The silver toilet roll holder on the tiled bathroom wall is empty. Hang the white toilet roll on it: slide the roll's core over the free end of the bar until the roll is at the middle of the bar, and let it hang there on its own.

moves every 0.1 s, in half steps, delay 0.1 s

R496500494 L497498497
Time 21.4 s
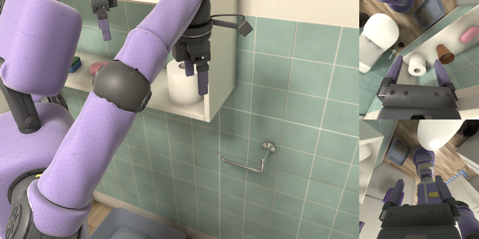C537 R503595405500600500530500405068e474568361 L449587457500600500470500595068e400562442

R498504495 L499504497
R497516497e514526502 L499514497e508524517
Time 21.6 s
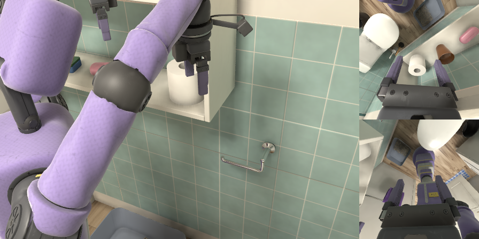C537 R503596405500600500530500405068e474568361 L449588457500600500470500595068e400562442

R497530497e522544499 L499528497e511546525
R500542496e523552498 L501540498e510556522
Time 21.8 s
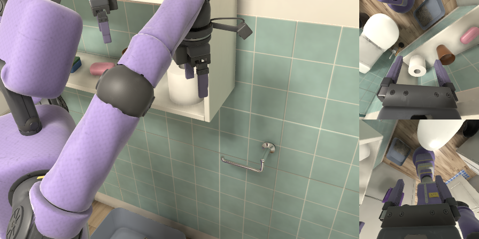C537 R503599406500600500530500405068e477573360 L449591457500600500470500595068e400567444

R500552496e526552492 L499548497e508558521
R496552494e524552491 L497550497e506556520
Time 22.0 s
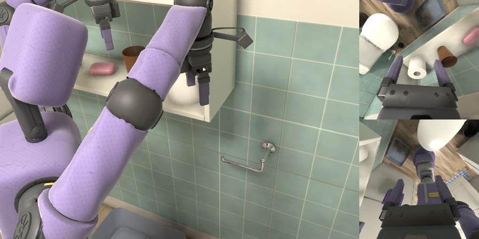C537 R503605406500600500530500405068e479578359 L450596457500600500469500595068e400574446

R496544494e519552498 L498544495e508552515
R495544496e517552501 L497542497e510550511
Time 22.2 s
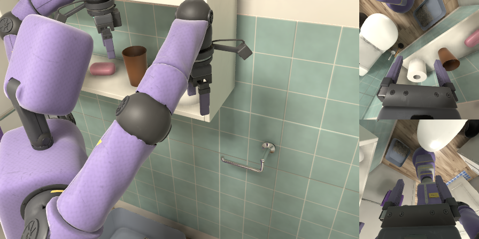C537 R503609405500600500530500405068e481581358 L450600457500600500470500595068e400577447

R497544497e515552505 L499540497e509548509
R497542497e516552503 L499542497e510546507
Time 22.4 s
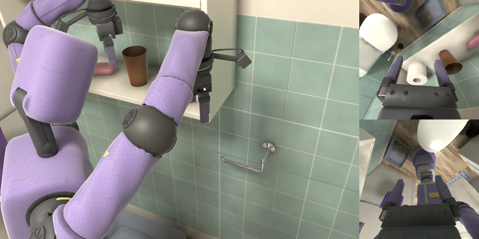C537 R503615406500600500530500405068e483589357 L450606457500600500470500595068e401585449

R498542495e516552503 L497542497e507544503
R498542495e515552505 L497540497e506542501
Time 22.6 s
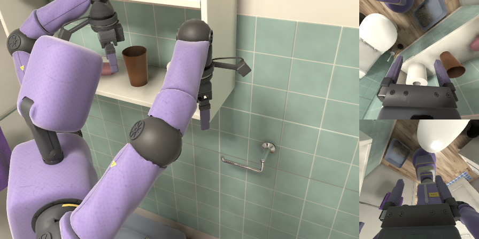C537 R503620405500600500530500405068e485594357 L450611457500600500470500595068e401590449

R495542496e515554505 L497540497e507540499
R495540496e517554506 L497538497e507540499
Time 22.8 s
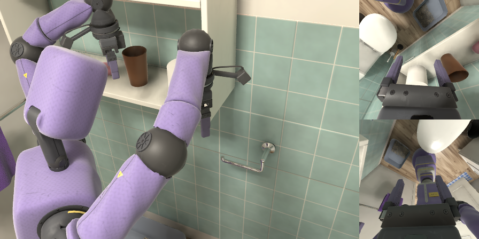C537 R503624405500600500530500405068e487599356 L450616457500600500470500595068e401595449

R495530496e511552510 L497530497e508536497
R495518496e506540511 L495518496e509526495
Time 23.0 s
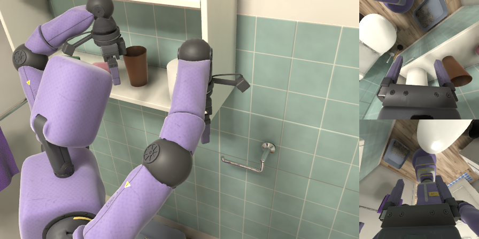C537 R503627405500600500530500405068e488602356 L450619457500600500470500595068e401597449

Re502520510
hold
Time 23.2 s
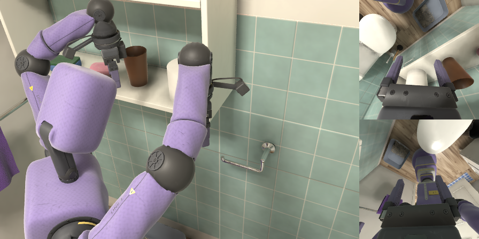C537 R503629405500600500530500405068e488607357 L450620457500600500469500595068e401601448

hold
hold
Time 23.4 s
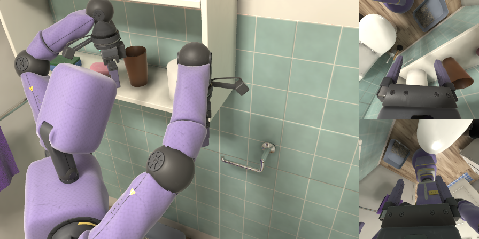C537 R503628405500600500530500405068e488607357 L449620457500600500470500595068e401601448

L504500502503508497500
L509500504509520495500
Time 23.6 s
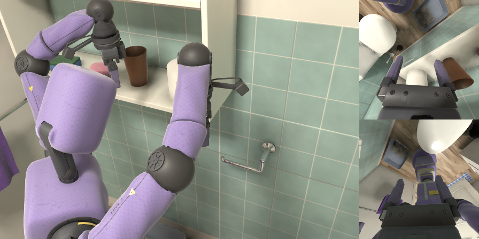C537 R503629405500600500530500405068e489607357 L450620457500600500470500595068e401601448

L518500508515534492500e506494496
L525498512520548490500e506494496
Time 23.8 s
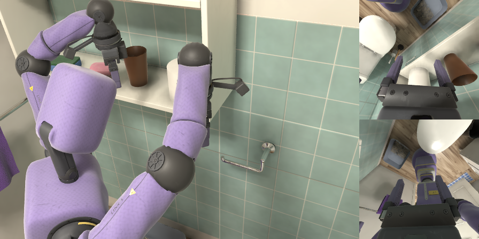C537 R503629405500600500530500405068e489607357 L451620458503600504480497598068e401601448

L528496515524556491500
R497500497 L532496517525560494500
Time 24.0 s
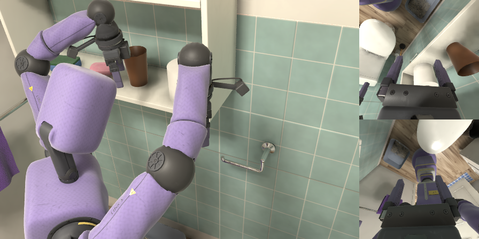C537 R503629405500600500530500405068e489607357 L455620460509599513505487599068e402601448

L534496518526560497500
L533496515528562497497
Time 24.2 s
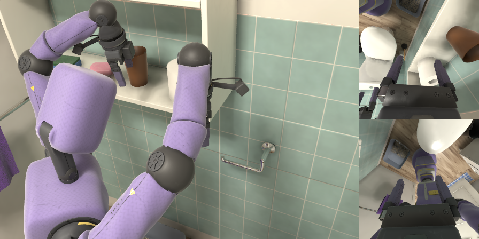C537 R503629405500600500530500405068e488607357 L459620463514597520527477594068e404602450

L531496514529560500500
L532496517530560503500
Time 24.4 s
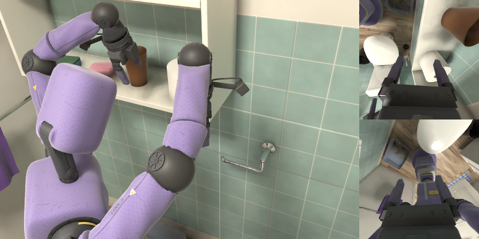C537 R503629405500600500530500405068e489607357 L462619464518595524543470585065e404602451

L532496517530560507500
L533498515532558508500
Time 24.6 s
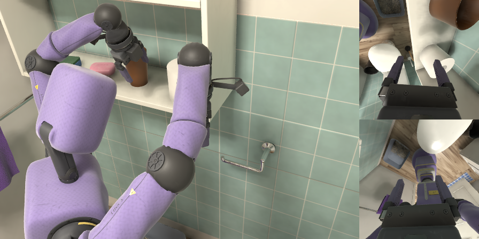C537 R503629405500600500530500405068e489607357 L466619467523592531566461565065e406603453

L533496515532556508500
L531494514533556511500
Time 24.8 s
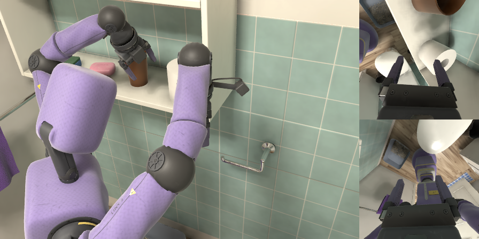C537 R503629405500600500530500405068e489607357 L470619469528589537579457544065e408604454

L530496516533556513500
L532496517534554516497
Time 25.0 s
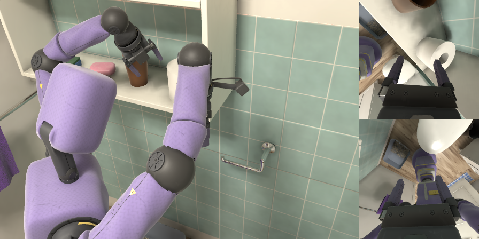C537 R503629405500600500530500405068e489607357 L474619471531586541588458520065e409604455

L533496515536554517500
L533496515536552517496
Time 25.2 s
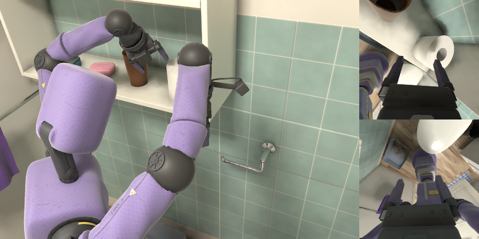C537 R503629405500600500530500405068e489607357 L477618472534583545592461502065e410604455

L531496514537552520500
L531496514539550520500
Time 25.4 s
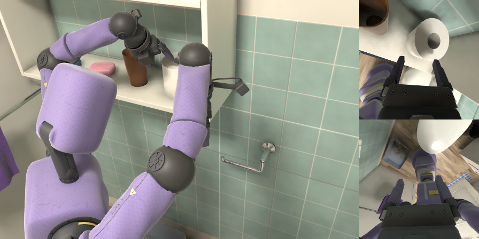C537 R503629405500600500530500405068e489607357 L481618474537579549593469479061e412604455

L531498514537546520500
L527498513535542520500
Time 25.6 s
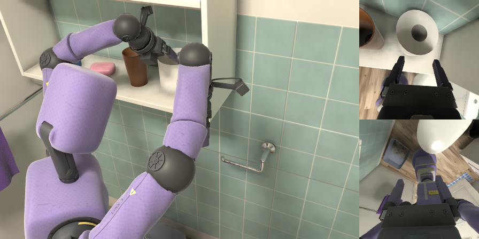C537 R503629405500600500530500405068e489607357 L485618477541574553587485454061e414605456

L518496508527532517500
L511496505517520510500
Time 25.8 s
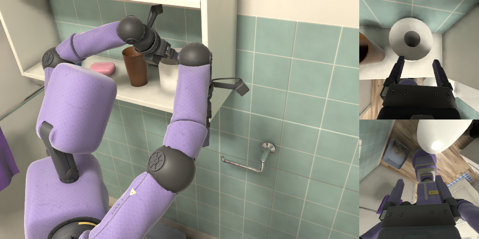C537 R503629405500600500530500405068e489607357 L488618478543571556581496442061e415604456

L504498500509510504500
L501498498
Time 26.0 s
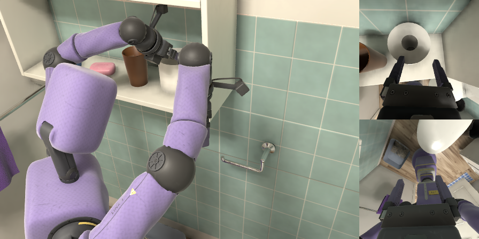C537 R503629405500600500530500405068e489607357 L488618478544570556579500439061e415605456

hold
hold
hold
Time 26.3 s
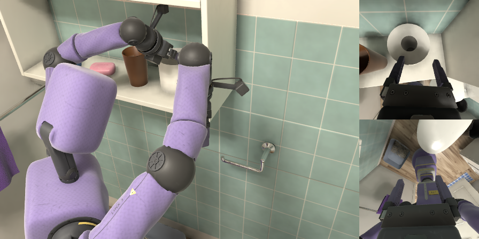C537 R503629405500600500530500405068e489607357 L489617479544570557579500438061e415605456

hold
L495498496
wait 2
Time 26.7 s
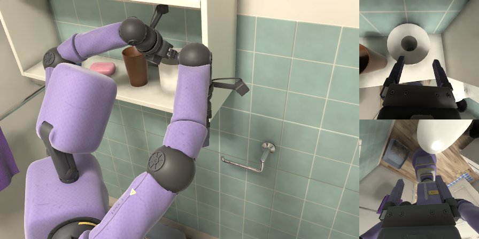C537 R503629405500600500530500405068e489607357 L488617478544570557579500438061e415605456

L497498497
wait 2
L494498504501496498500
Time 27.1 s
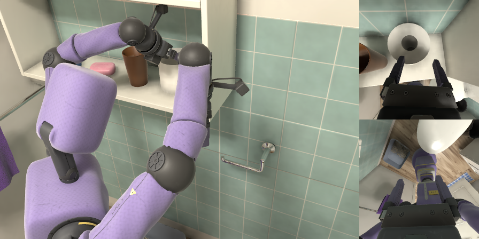C537 R503629405500600500530500405068e489607357 L488617478544570557579500438061e415605456

L490498513501492498500
L484498526500488500500
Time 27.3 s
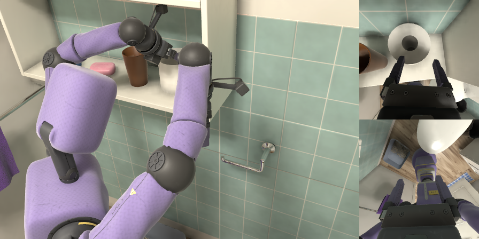C537 R503629405500600500530500405068e489607357 L488617479544569558580500440061e414605457

L478498538500486500500
L473498543500484500500
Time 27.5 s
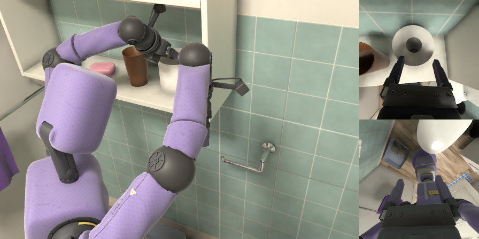C537 R503629405500600500530500405068e489607357 L486617483541569559583500444061e414606457

L473498540500482500500
L479496530503486499500
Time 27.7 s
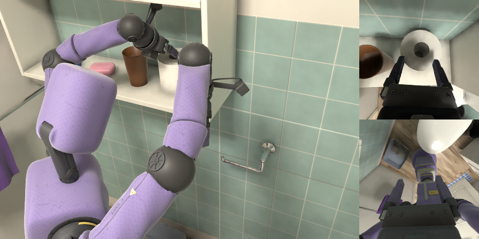C537 R503629405500600500530500405068e489607357 L483617488537570561586499449061e413607458

L488498516502492501500
L493498506500496500500
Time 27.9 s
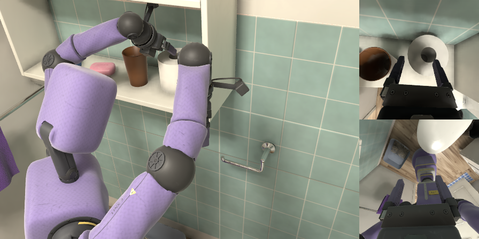C537 R503629405500600500530500405068e489607357 L481617491534569563588500453061e413607458

L496498500
hold
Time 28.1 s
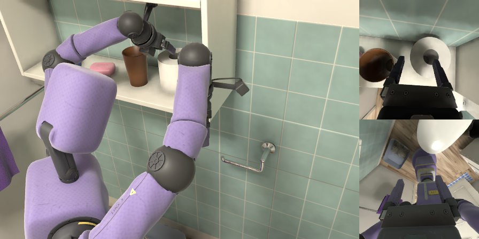C537 R503629405500600500530500405068e489607357 L481617492534569564589499454061e413607458

hold
L501500503
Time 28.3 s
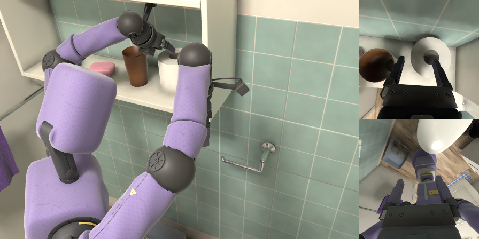C537 R503629405500600500530500405068e489607357 L481617492534569564589499454061e413607458

L506504511
L508510517
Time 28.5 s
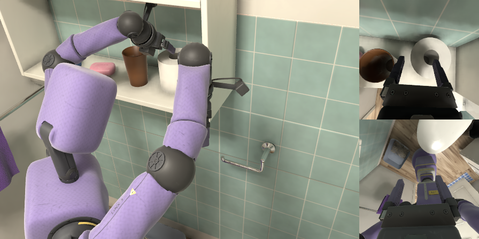C537 R503629405500600500530500405068e489607357 L481617493534569564589500454061e414607458

L508516517502500501497
L505522513
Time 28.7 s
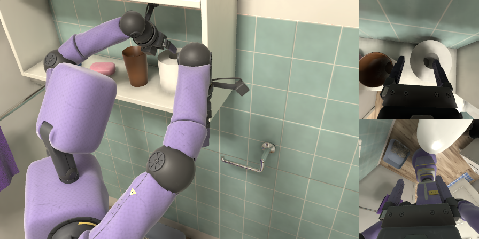C537 R503629405500600500530500405068e489607357 L482619495533569564589500454061e415608459

L503524508500500500500
L501524503500500500497
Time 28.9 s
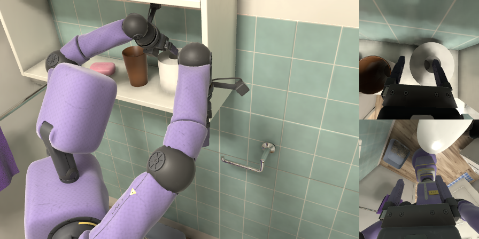C537 R503629405500600500530500405068e489607357 L483622497533569564589500454058e415609460

L500520500500500500494
L500514500
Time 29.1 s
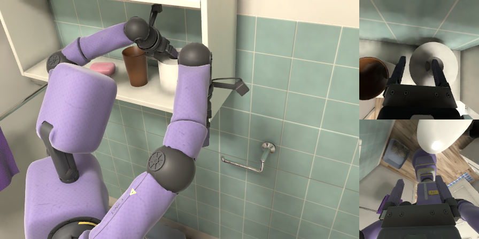C537 R503629405500600500530500405068e489607357 L483625498533569564589500454052e415610461

L498508499
hold
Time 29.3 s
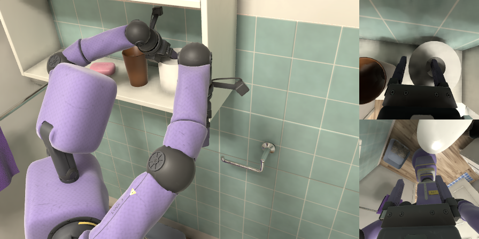C537 R503629405500600500530500405068e489607357 L484626498533569564589500454052e415611461

hold
L497498497500500500492
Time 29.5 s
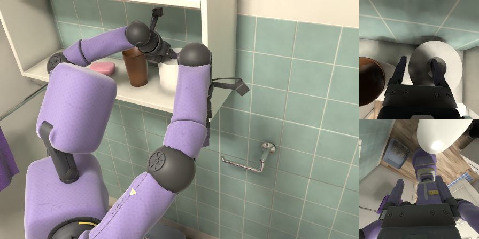C537 R503629405500600500530500405068e489607357 L484626498533569564589500454052e414611461

hold
L499498497500500500492
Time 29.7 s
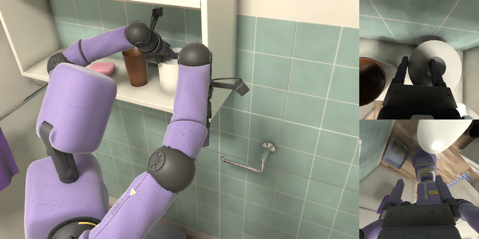C537 R503629405500600500530500405068e489607357 L484626498533570564589500454044e414611461

hold
L499498497
